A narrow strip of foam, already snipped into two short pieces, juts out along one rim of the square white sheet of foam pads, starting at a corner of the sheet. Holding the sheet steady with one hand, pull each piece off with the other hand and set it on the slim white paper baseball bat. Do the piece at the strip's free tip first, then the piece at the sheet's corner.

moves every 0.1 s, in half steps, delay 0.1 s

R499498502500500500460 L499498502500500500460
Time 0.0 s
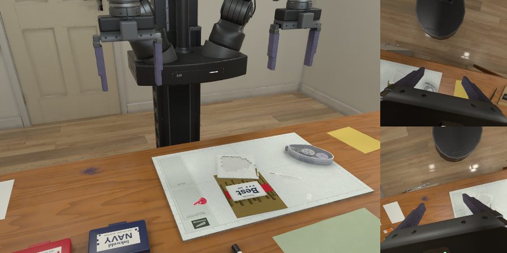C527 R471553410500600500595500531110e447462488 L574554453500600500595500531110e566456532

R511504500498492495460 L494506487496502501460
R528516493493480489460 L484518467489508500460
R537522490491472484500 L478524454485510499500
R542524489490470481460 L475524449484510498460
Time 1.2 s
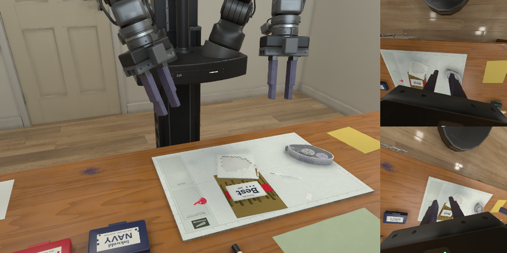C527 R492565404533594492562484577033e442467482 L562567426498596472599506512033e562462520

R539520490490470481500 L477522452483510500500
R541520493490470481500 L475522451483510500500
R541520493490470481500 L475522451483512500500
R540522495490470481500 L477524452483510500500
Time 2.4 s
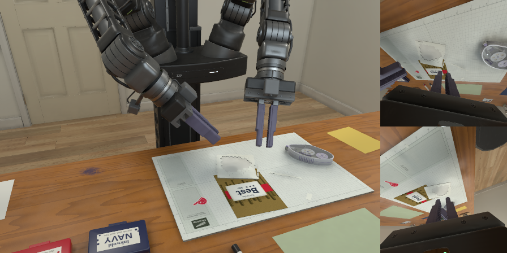C527 R519581398569571511488495599016e439495461 L545584392487579441599505484012e563479501

R522526499493482489500 L493520489
R513532500498492495500 L499520497
R508524503 L501514503
hold
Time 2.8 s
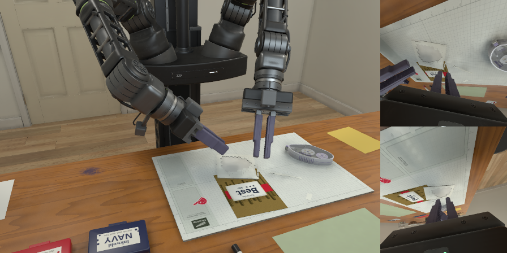C527 R523588398573567518477500597016e442507457 L544589390486579440599505484012e563483498

hold
hold
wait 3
R501496503 L501496503
hold
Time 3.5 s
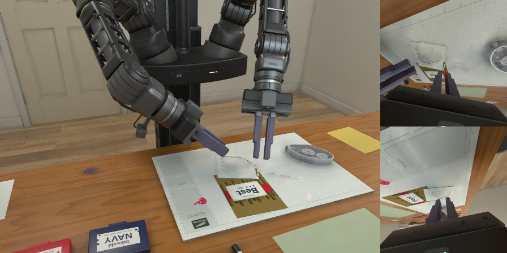C527 R523588398573567517477500597016e442508456 L544589390486579440599505484012e563484498

hold
R501500503 L501500503
R501516503500502500500 L500506500
R501532503 L499514497500502500500
R501530504 L498518495
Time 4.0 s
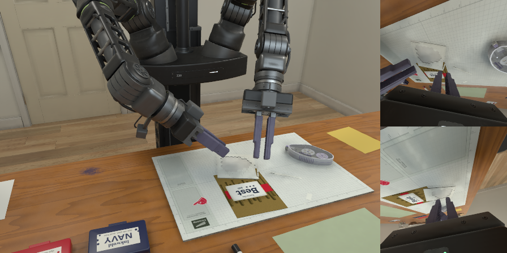C527 R524590398573567517478500597016e442508456 L544590390486579440599505484012e563484497

R501520503 L499518497
R499514502 L500514500
R499510502 L499514502
R501508503 L499512502
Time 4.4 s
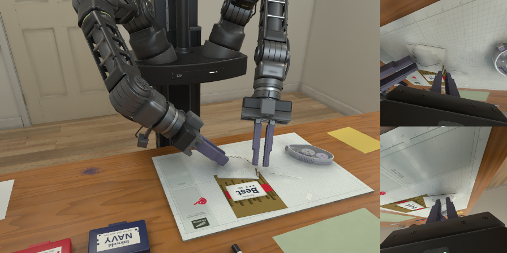C527 R524595398573567517478500598016e442512455 L544594389486579440598505483012e563487496

R501506503 L501508503
L501506503
R499502502 L499506502
L499504502
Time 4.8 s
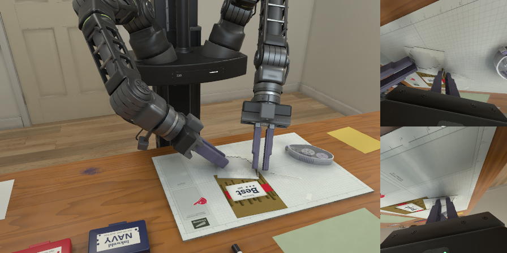C527 R524596398573567517478500598016e442512455 L544596389486579440598505483012e563489495

hold
hold
L499502502500500500497
hold
hold
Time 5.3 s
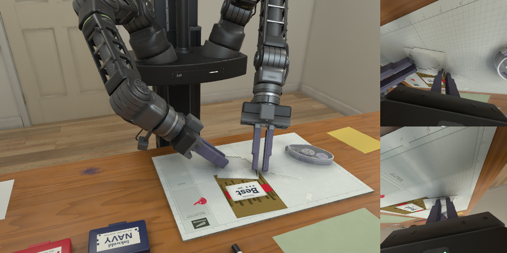C527 R524596398573566517478500598016e442513455 L544597389486578440598505483011e563489495

L503504503
hold
L503504503500500500497
hold
L501502503501500498505
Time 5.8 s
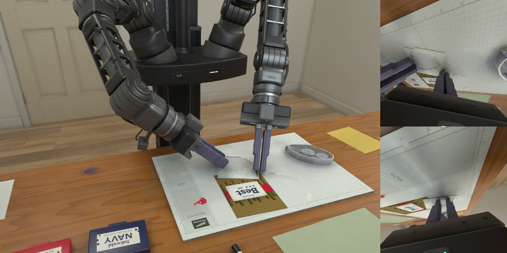C527 R524596398573566517478500598016e442513455 L544597389485578440598505483003e563489495

hold
hold
hold
hold
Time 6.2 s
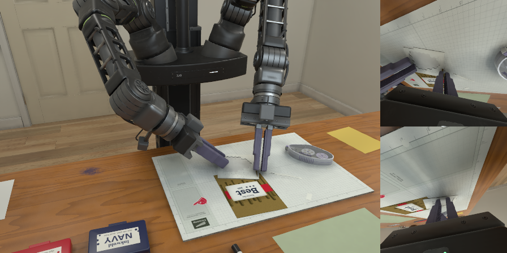C527 R524596398573566517478500598016e442513455 L544597389486578440598504483006e563489494

hold
L501502503502500501497
hold
L501500503
L501498503
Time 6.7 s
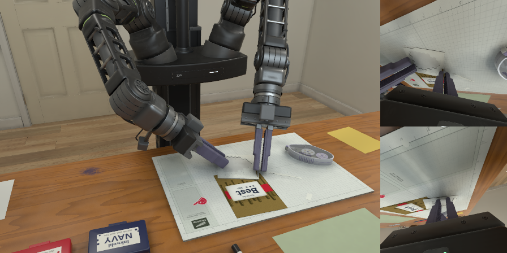C527 R524596398573566517478500598016e442513455 L544597389486579440598505483006e563489494

L504496501
L506490502
L508486501500492500504
L510486501500476500500
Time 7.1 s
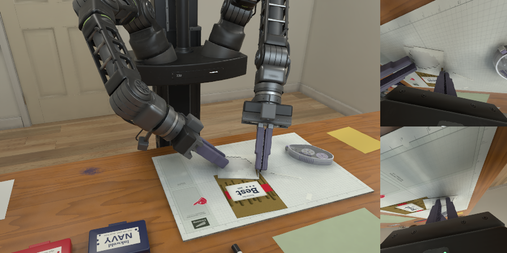C527 R524596398573566517478500598016e442513455 L545596389486579440599505484002e563489495

L513488500501466498500
L515488499501462498500
L518490498499462497497
L518494498499462497500
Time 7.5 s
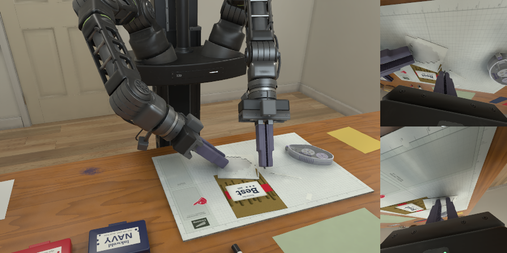C527 R524596398573566517478500598016e442513455 L547594388502579439600504509003e548486495

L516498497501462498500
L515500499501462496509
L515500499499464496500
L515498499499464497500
